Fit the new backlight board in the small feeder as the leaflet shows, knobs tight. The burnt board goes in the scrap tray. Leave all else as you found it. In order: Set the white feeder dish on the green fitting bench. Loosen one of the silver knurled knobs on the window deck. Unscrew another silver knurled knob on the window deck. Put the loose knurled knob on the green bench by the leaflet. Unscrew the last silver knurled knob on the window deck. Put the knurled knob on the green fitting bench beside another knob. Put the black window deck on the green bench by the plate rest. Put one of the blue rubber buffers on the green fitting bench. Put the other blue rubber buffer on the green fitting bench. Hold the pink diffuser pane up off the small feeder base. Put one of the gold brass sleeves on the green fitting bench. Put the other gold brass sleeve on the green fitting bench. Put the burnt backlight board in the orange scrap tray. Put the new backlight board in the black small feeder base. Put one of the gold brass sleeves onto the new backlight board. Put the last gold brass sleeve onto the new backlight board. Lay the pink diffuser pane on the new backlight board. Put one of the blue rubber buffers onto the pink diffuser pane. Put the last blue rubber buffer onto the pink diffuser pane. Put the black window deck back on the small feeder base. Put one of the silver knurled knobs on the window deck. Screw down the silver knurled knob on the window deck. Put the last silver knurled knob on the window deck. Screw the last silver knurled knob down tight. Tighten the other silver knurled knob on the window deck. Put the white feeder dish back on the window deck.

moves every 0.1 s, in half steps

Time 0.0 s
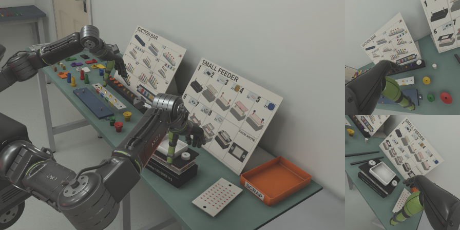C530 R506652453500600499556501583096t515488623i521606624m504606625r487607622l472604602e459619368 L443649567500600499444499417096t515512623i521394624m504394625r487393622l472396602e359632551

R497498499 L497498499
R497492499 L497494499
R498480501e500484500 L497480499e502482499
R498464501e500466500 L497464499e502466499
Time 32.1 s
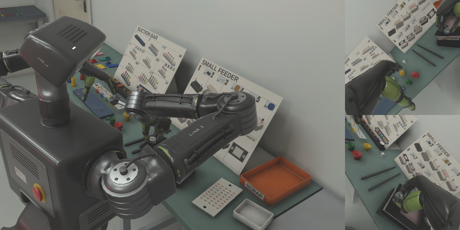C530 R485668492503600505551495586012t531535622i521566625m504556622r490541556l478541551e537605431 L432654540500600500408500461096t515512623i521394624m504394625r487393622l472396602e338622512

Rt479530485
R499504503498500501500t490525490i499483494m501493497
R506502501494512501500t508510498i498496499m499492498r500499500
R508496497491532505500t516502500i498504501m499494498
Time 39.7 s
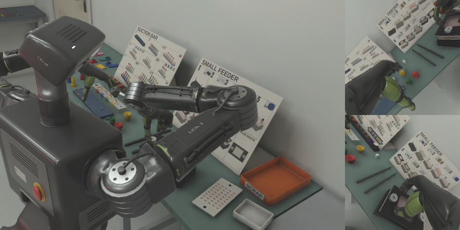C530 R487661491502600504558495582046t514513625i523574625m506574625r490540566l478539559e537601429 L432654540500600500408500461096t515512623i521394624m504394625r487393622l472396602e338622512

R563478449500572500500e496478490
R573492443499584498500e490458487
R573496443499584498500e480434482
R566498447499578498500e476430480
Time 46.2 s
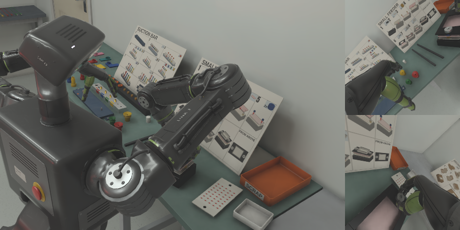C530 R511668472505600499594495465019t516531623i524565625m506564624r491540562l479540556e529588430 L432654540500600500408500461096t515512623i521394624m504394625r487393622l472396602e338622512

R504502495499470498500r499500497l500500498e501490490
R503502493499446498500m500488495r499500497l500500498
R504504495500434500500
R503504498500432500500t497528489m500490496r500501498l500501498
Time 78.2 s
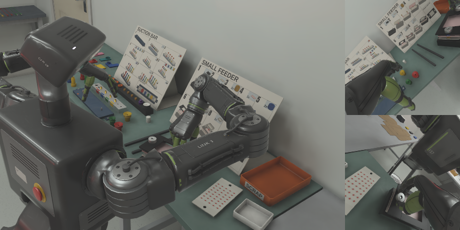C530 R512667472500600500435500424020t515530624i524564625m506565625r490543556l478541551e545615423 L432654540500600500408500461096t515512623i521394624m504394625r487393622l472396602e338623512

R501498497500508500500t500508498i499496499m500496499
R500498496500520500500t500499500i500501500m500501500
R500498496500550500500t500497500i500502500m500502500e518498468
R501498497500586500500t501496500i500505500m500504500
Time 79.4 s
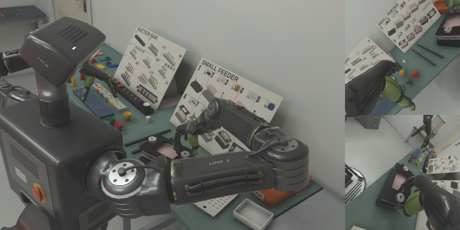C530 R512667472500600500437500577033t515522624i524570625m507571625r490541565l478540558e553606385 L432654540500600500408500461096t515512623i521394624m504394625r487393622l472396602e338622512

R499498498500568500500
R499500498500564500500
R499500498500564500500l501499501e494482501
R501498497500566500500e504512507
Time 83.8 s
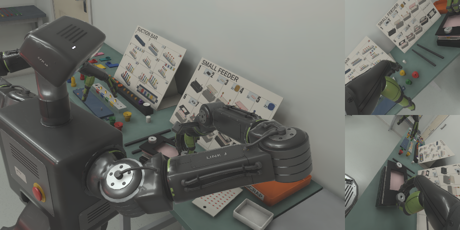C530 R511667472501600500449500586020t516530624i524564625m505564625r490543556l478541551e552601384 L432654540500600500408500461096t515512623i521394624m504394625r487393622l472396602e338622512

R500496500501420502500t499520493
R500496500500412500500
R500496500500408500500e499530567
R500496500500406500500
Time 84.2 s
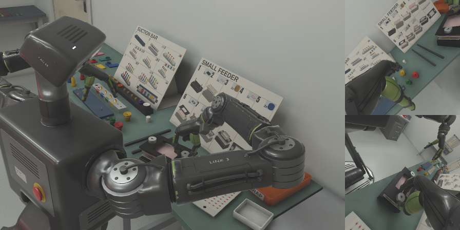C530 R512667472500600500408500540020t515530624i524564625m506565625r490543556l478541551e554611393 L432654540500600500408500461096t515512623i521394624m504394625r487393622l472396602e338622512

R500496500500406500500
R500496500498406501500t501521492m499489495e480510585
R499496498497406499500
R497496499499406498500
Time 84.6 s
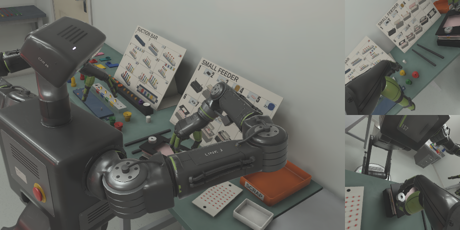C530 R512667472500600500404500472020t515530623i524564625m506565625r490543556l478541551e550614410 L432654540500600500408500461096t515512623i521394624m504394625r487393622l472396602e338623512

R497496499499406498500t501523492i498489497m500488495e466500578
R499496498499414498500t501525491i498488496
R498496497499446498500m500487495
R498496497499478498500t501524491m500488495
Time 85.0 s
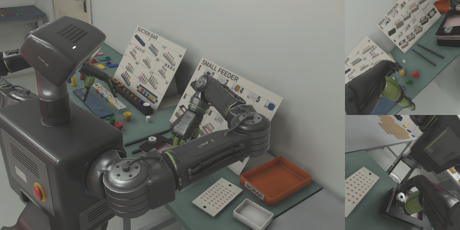C530 R512667472500600500434500425020t515530624i524564625m506565625r490543556l478541551e545614423 L432654540500600500408500461096t515512623i521394624m504394625r487393622l472396602e338622512

Rt501523491i498489496
Rt501523492i498490497
R499496498500502500500t500517495i498493498m500492497
R499496498500514500500t500506498i499498499m500497499
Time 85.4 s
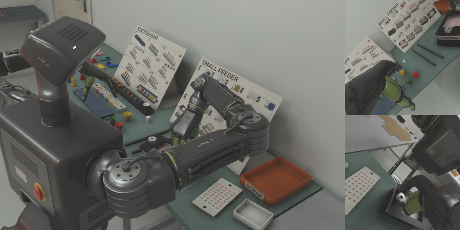C530 R512667472500600500435500424020t515530624i524564625m506565625r490543556l478541551e544615423 L432654540500600500408500461096t515512623i521394624m504394625r487393622l472396602e338622512

R499498498500532500500t500499500i500501500m500501500e511496479
R498498497500566500500t500497500i501503500m500503500
R501496497500598500500t500496500i500504500m500505500e534494425
R502498496500614500500i500503500m500504500
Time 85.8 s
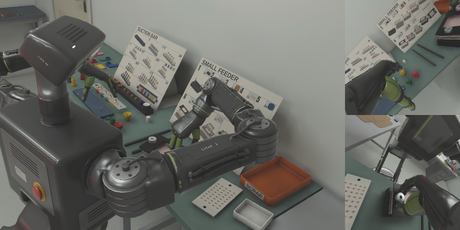C530 R511667472500600500408500460027t515526624i524567625m506568625r490543556l478541551e549614414 L432654540500600500408500461096t515512623i521394624m504394625r487393622l472396602e338622512

R501498494500618500500i500501500e531490398
R500498496501618502500t500498500i500501500r500500503l500500503
R501498497501616502500r500499504l500499503e513474403
R501498497501604502500i500502501r500498507l501498506
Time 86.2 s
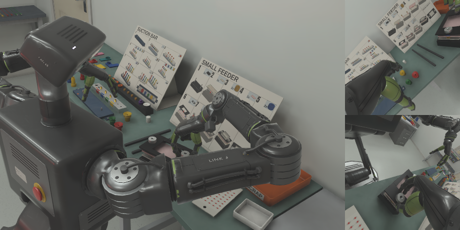C530 R512667472501600499410501544031t515524624i524569625m506570625r490542558l478541553e554610393 L432654540500600500408500461096t515512623i521394624m504394625r487393622l472396602e338622512

R499498498501590502500t500499501r500499504l500499504e495454442
R499498498503582501500m500501500r500501503
R499498498503572501500i499500500r500500502l500500502e481436477
R501498497501564502500r500500502
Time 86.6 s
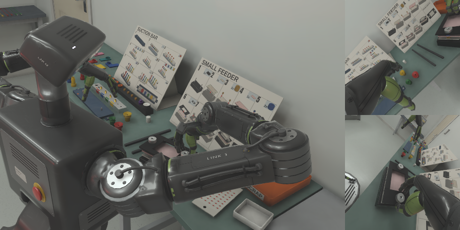C530 R511667472500600500452500588033t515523625i524571626m506571625r490542563l478540557e552599384 L432654540500600500408500461096t515512623i521394624m504394625r487393622l472396602e338622512

R501498497498560501500e482454502
R498500497498560501500r500500501l501500501e493480507
R501500497500564500500r500499501
R502498499500566500500
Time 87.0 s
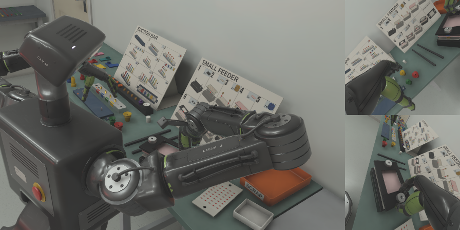C530 R511667472500600500495500600033t515523625i523571625m506571625r490541565l479539559e549593385 L432654540500600500408500461096t515512623i521394624m504394625r487393622l472396602e338622512

R501498502500568500500r500499501
R500498500500582500500
R500500500500596500500e474474587
R500500500500608500500
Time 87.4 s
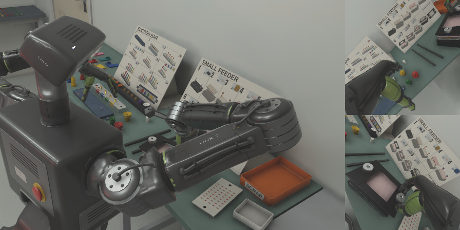C530 R511667472499600500552500585033t515523625i523571625m506571625r490540566l479540559e546589397 L432654540500600500408500461096t515512623i521394624m504394625r487393622l472396602e338622512

R500498500500614500500e446470614
R499498498500616500500
R501498497497618499500e443492598
R500500496498618501500
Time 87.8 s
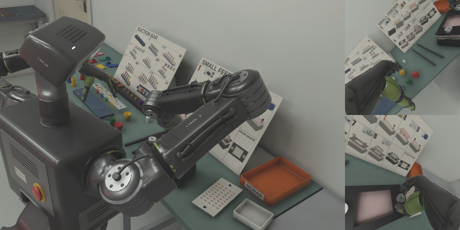C530 R511667472500600501596500528033t515523625i523571625m506571625r490540566l479540559e535585419 L432654540500600500408500461096t515512623i521394624m504394625r487393622l472396602e338622512

R500500496498618501500e459512570
R498500497498588501500
R499500498498540501500
hold
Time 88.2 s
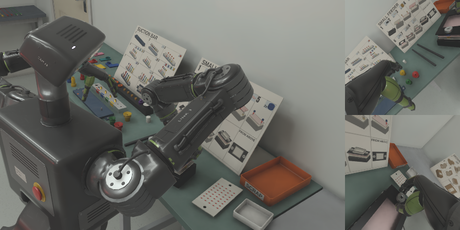C530 R512667472501600500590500457033t515523625i523571625m506571625r490540566l479540559e530587429 L432654540500600500408500461096t515512623i521394624m504394625r487393622l472396602e338622512

hold
Rt500502500i500499500m500499500
R499498498500498500500t500506500i500495500m500496500
R499498498500496500500
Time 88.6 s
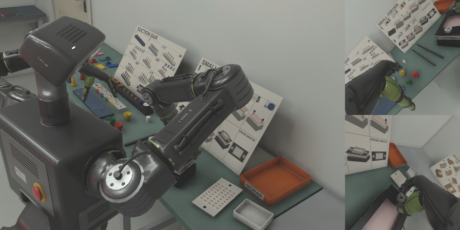C530 R512667472501600500591500458030t515525625i523569626m506570625r490540566l479540559e530587429 L432654540500600500408500461096t515512623i521394624m504394625r487393622l472396602e338622512

R501498497500494500500t500505500i500495500m500496500
R501498497500488500500i500496500m500496501
R501498497500470500500t501512497i500495499m500496499r500500499
R501498497500448500500t502524492i499490497m499491496r500500497l500500498
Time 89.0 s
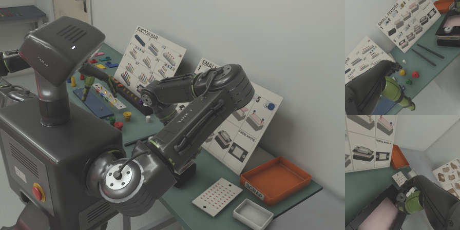C530 R512667472500600500595499469022t515528625i524565626m506565626r490540566l479540559e531587428 L432654540500600500408500461096t515512623i521394624m504394625r487393622l472396602e338622512

R501496497500428500500t503526490i498488496m499490495e522490463
R502494496500414500500t502521492i498491496m500492496r500500497l501500497
R503494498502408499500t501518494i499492497m500493497r500500497e537494435
R503494498503406501500m500494497l501501498
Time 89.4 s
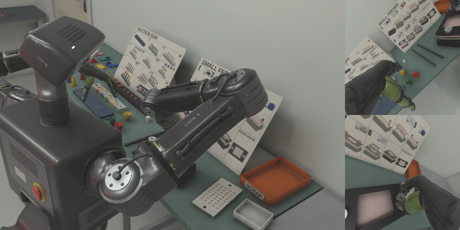C530 R511667472500600500596500528020t516530624i523564625m506564624r490540562l479540556e537586417 L432654540500600500408500461096t515512623i521394624m504394625r487393622l472396602e338622512

R503494498503406501500t500522492i499490497m500493497r500500497l500500498e541506414
R503494498502406499500t500523492m500492497l500500498
R502494499502406499500r500501497l500500498
R503494501502406499500l500501498e534528406
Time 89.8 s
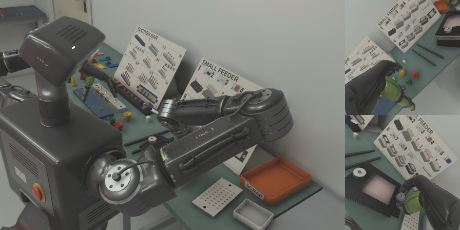C530 R511667472500600500563500578020t516530624i524564625m506565624r490540559l479540554e546590399 L432654540500600500408500461096t515512623i521394624m504394625r487393622l472396602e338622512

R503494501500410500500
R502494499501414502500t500521492r500501498l500501498e511510437
R502496499501422502500
R503496501503430501500
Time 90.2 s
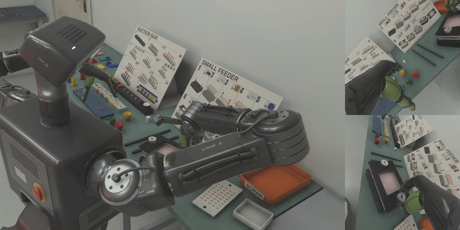C530 R511667472500600499496501600019t514531624i524564625m506566625r490541556l478541551e549592385 L432654540500600500408500461096t515512623i521394624m504394625r487393622l472396602e338622512

R503496501503436501500t503521493m500490496r500502499e515534482
R503496501501436502500
R503498501501436502500
R503498501501432502500
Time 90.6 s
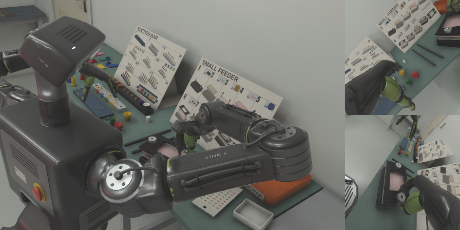C530 R511667472500600500450500587020t514530624i524564625m506565625r490543556l478541551e552601384 L432654540500600500408500461096t515512623i521394624m504394625r487393622l472396602e338622512

R502498499501424502500
R500498500500414500500
R500500500500408500500e500532566
R499498498500406500500
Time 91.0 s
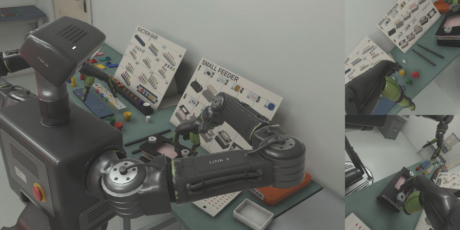C530 R512667472500600500413500550019t515531624i524564625m506565625r490543556l478541551e554610393 L432654540500600500408500461096t515512623i521394624m504394625r487393622l472396602e338622512

R499498498500406500500
R499500498498406501500e481514587
R499500498500406500500
R499500498499406498500e471504582
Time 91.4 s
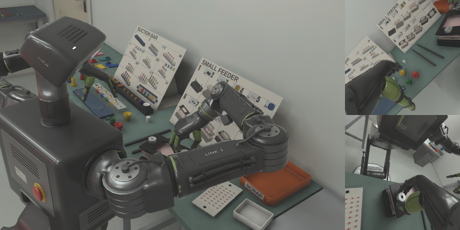C530 R512667472499600501403499475019t515531624i524564625m506565625r490543556l478541551e551614410 L432654540500600500408500461096t515512623i521394624m504394625r487393622l472396602e338622512

R499500498499406498500
R499500498499410498500e465494569
R499498498499440498500
R498496497499476498500
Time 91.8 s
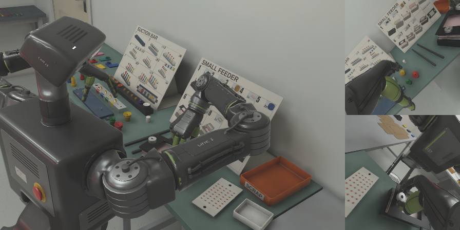C530 R512666472499600500432500427019t515531624i524564625m506565625r490543556l478541551e544613423 L432654540500600500408500461096t515512623i521394624m504394625r487393622l472396602e338622512

R500496496
R502494496
hold
hold
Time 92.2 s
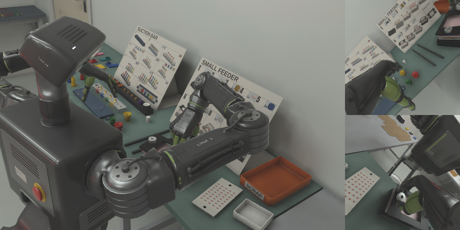C530 R512666472500600500435500424019t515531624i524564625m506565625r490543556l478541551e544613423 L432654540500600500408500461096t515512623i521394624m504394625r487393622l472396602e338622512

hold
R502484499500502500500t502519494i498490497m500491496
R506470501500510500500t502516495i498491497m500492496
R516468514500536500500t501514496i498493498m500494497
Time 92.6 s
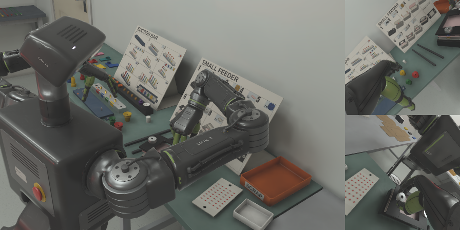C530 R512663473500600500433499426020t515530624i524564625m506565624r490543556l478541551e544612423 L432654540500600500408500461096t515512623i521394624m504394625r487393622l472396602e338622512

R527474528500564500500t501513496m500495498
R537484541500584500500t501512497i499494499e512492474
R542492545500594500500t501511497e515494467
R543496546500598500500t501510497i499494498m500495498e517498463
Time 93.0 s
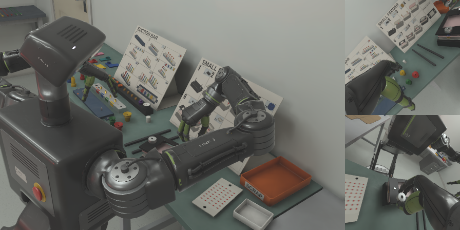C530 R519659481500600499403500474021t514530624i523565625m506566624r490543556l478541551e547611418 L432654540500600500408500461096t515512623i521394624m504394625r487393622l472396602e338622512

R543500546500598500500e518498456
R543508546502598499500i499495498m500496498e517494455
R539524544502594499500t501510498m500496499e515500460
R531556535503574501500e513516468
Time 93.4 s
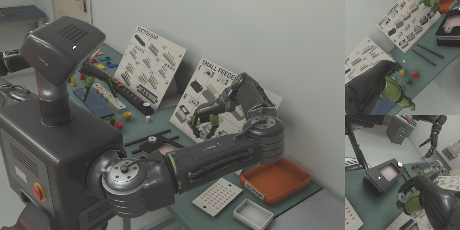C530 R528662491500600499410501544021t514530624i523565625m506566624r490543556l478541551e550610410 L432654540500600500408500461096t515512623i521394624m504394625r487393622l472396602e338622512

R521586522503552501500e511530484
R512600512502530499500e507538493
R506596506502514499500e504542502
R503578501502506499500
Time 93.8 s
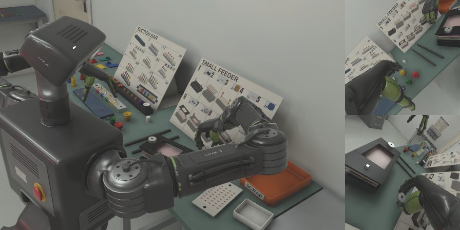C530 R531679495500600499425500566021t514530624i523565625m506566624r490543556l478541551e551618409 L432654540500600500408500461096t515512623i521394624m504394625r487393622l472396602e338622512

R499556498
R499536498
R499524498t501509498i499495499
R501512497
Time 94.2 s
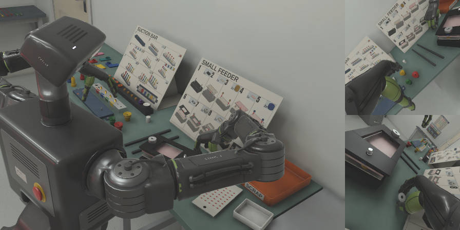C530 R531691495500600500426500567021t514530624i523565625m506566624r490543556l478541551e551623409 L432654540500600500408500461096t515512623i521394624m504394625r487393622l472396602e338622512

hold
R500502496
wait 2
Lr500502500
Li501500500m501500500r500520501l501508504
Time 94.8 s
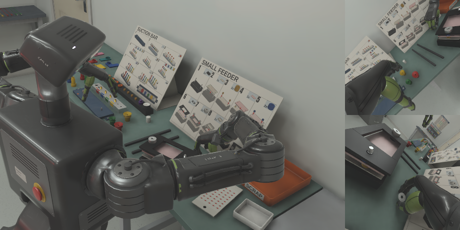C530 R531691495500600500426500567021t514530624i523565625m506566625r490543556l478541551e552623409 L432654540500600500408500461096t515512623i521394624m504394625r487393622l472396602e338622512

Li502500500r501551487l503537506
Li502500500m502500500r502562457l507561486
Lr502541448l506552460
Ll504525456
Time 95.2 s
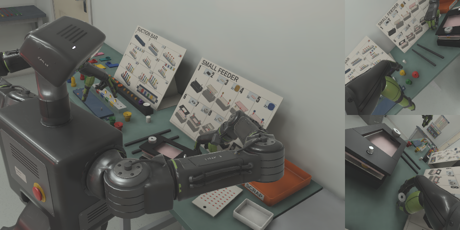C530 R531691495500600500426500567021t514530624i523565625m506566625r490543556l478541551e552623409 L432654540500600500408500461096t515512623i523394624m506394625r489460582l478458589e338622512

Lr501501485l500503475
Lr500500495l501500492
Rt501507498i499496499m500497499 L502498496500502500500t500495501i501507501m500506500l500500495
Rt500502500i500499500m500499500 L512498488500510500500t500488501i500515501m500512500
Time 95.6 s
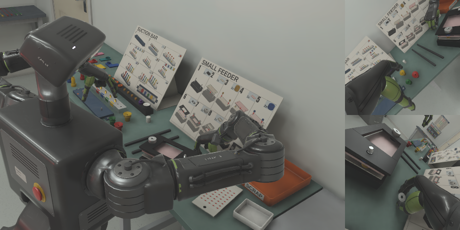C530 R531691495500600500426500567021t514530624i523565625m506566625r490543556l478541551e551623409 L432654540500600500408500461096t515511623i523397625m506395625r490460567l479461562e338622512

R501498497t500499500i500501500m500501500 L523498476500520500500t500487501i500514501m500512500
R501484497t500497500i500503500m500503500 L540496461500534500500t500487500i500511500m500512500
R501466497t500495500i500505500m500505500 L556496446500548500500t500488500i500511500m500512500
R500440496t501490500i500509500m500509500r500498504l500500503e500464493 L569498434501558502500t500487500i500511500m500512500l501500500
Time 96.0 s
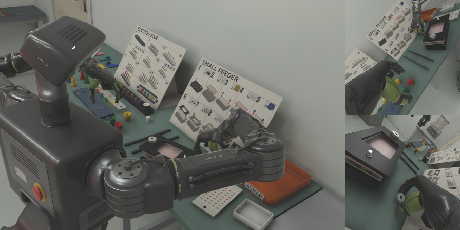C530 R531688495500600500426500567027t514527624i523568625m506569625r490543556l478541551e552622409 L440654533500600500401500485066t515494624i523414626m506412625r490460567l478461560e345626518

R500418493500502500500t501492500i500506500m500505500l500499503e500452488 L575498428500566500500t500487500i500511500m500512500
R503400489500504500500r500498507l501498506e500448481 L579496426500568500500t500496500i500502500m500502500r500500499
R504392483500508500500t500499500l500499504e499444472 L579496426500568500500t501480497i499510499m500510498r500500498l500499498
R509394469500514500500l500500503e502446457 L580498425500568500500t500498500i500503500m500504500r500499500l500500499
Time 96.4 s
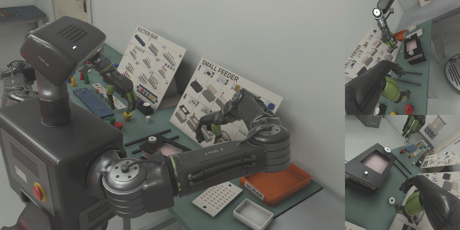C530 R532668493500600500428500569041t515519624i523574625m506574625r490540563l478540557e552610405 L457654517500600500406500534043t515481624i523424626m506422625r490460566l479461559e366633531

R516404450498522501500r500500502l500500502e503452437 L578498424500568500500t500497500i500503500m500503500
R525434426498534501500r500500502e505462405 L579498423500568500500t499506501i501498500m500500501r500500501l500500501
R532468403500546500500r500500502e504476380 L579498426502568499500
R535488394501550502500l501500501e498492367 L573504431502564499500
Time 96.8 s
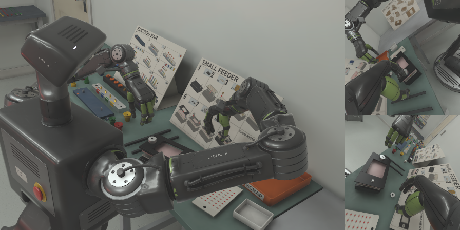C530 R536655482500600500443500582041t515519624i523574625m506574625r490540565l478540558e552602385 L472654504500600500430500572038t515479624i524426625m506425625r490460566l478461559e395638536

R534494392501552502500e490504370 L562512441500554500500t500501500
R534498392498552501500e482516375 L541520460500536500500
R534498395498552501500e474528382 L521524480500520500500
R532500396497552499500 L505516492
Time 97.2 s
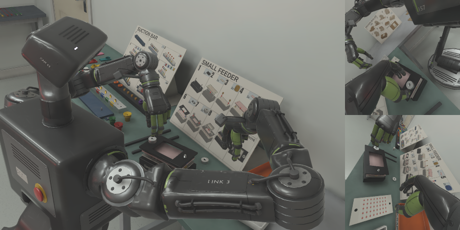C530 R545654455499600501483499599040t515519624i523574625m506574625r490540566l479540559e549606357 L484658492499600500460500592040t515481624i524426625m506426625r490460567l478461560e412640533

R531498398499552498500 L499504498
R532498403497548499500
R530498411498544501500
R523498431497534499500
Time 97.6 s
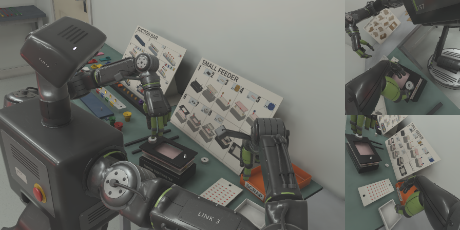C530 R552654435500600501519499598040t515519624i523574625m506574625r490540566l479540559e540620337 L484659492500600500460500592040t515481624i524426625m506426625r490460567l478461560e412640533

R516498453497522499500
R507498477497510499500
hold
hold
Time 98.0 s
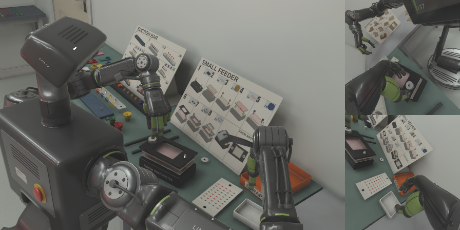C530 R554654428500600501529499596040t515519624i523574625m506574625r490540566l479540559e537625333 L484659492500600500460500592040t515481624i524426625m506426625r490460567l478461560e412640533

hold
hold
hold
R496496500 L497496499
L494496499
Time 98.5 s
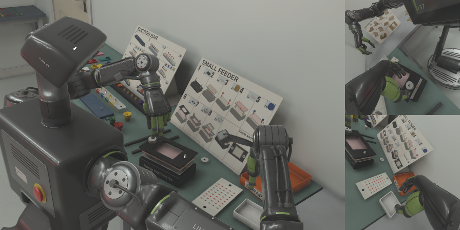C530 R554654429500600500529500596040t515519624i523574625m506574625r490540566l479540559e537625333 L484659492500600500460500592040t515481624i524426625m506426625r490460567l478461560e412640533

hold
hold
L498498501
hold
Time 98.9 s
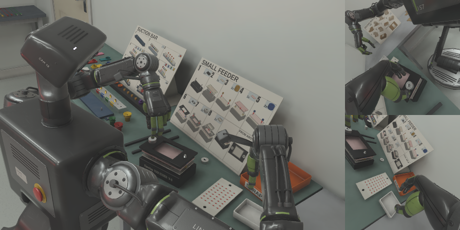C530 R554654429500600500529500596040t515519624i523574625m506574625r490540566l479540559e537625333 L484659492500600500460500592040t515481624i524426625m506426625r490460567l478461560e412640533

L498506504
L497516507
L496524505500502500500
L497526502
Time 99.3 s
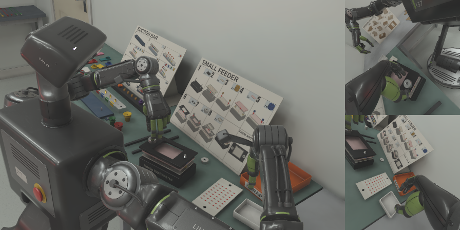C530 R554654429500600500529500596040t515519624i523574625m506574625r490540566l479540559e537625333 L484662493500600500461500592040t515481624i524426625m506426625r490460567l478461560e411642533

L498524501
L497520499
L497510499
L497502499
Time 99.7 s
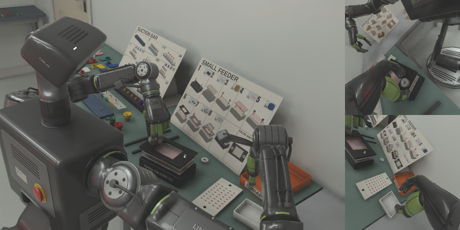C530 R554654429500600500529500596040t515519624i523574625m506574625r490540566l479540559e537625333 L484666493500600500461500592040t515481624i524426625m506426625r490460567l478461560e410644533

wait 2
Lt500489500i500511500m500511500
L497498499499498498500t501492499i499503500m500504499r500500499l501500499
L497498499499496498500t500497500i500503500m500504500l501500500
L498498501500494500500t500497500i500504500m500504500
